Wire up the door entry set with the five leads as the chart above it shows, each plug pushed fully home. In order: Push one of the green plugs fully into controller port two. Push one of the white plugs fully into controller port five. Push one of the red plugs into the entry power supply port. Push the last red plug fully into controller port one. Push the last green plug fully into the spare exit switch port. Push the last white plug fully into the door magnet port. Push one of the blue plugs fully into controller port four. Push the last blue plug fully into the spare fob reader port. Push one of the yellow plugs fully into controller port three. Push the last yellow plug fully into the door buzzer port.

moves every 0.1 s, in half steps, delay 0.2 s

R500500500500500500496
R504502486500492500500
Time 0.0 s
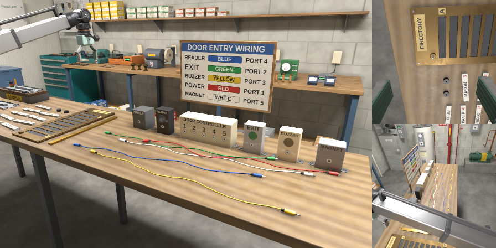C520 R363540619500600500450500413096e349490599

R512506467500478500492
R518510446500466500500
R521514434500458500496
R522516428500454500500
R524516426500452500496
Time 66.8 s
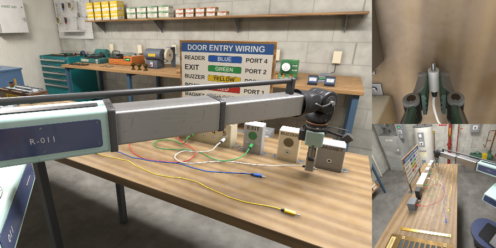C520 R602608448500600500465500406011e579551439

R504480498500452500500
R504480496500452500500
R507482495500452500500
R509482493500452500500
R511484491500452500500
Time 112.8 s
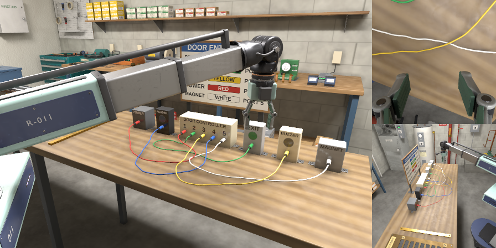C520 R554571442500600500600500500060e532518431

hold
hold
hold
hold
hold
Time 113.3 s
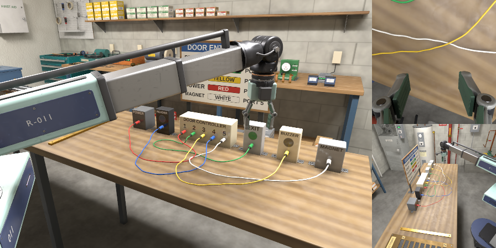C520 R554571442500600500600500500060e532518431

done
